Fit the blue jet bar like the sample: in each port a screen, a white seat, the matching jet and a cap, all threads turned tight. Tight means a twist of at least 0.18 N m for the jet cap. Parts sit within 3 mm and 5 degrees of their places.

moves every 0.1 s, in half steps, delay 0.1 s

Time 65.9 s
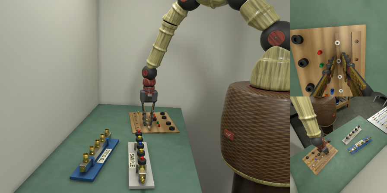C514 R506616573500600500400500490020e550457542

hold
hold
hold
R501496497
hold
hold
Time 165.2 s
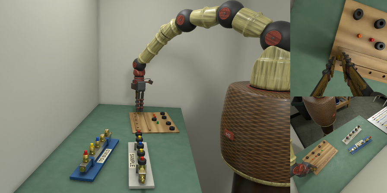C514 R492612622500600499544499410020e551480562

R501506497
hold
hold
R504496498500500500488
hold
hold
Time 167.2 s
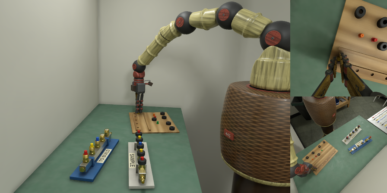C514 R491614623500600499544499410008e551483562

R500444489
R494420470
R491416445
R482424423
R476440408
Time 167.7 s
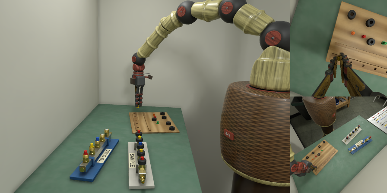C514 R490601616500600500544500410008e551468557

R477460399
R475472396
R474482392
R474488392500502500500
R475494391
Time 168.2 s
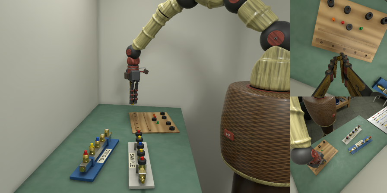C514 R482591590500600500544500410008e548453542

R475496391
R474494392
R474496392
R474496392
R474496392
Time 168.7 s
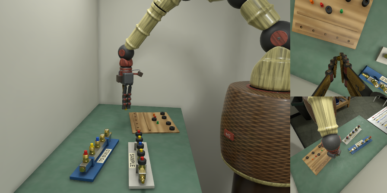C514 R475590561500600501544501410008e543448527

R474496392
R476496393
R474496394
R474496392
R474496392
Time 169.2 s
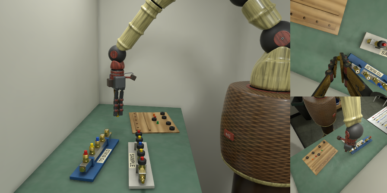C514 R467590531500600501544501410008e538446511

R474496394
R473496397
R475498400
R480504413
R487512432
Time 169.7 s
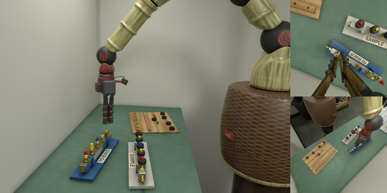C514 R459590503500600501544501410008e534447495

R492516458
R497518482
R502512495
hold
hold
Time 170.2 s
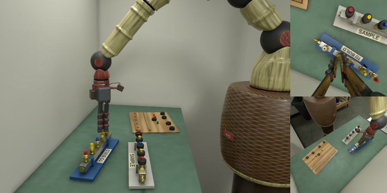C514 R456595493500600500544500410008e532452490

hold
hold
R500498500
R500500500
R502504499
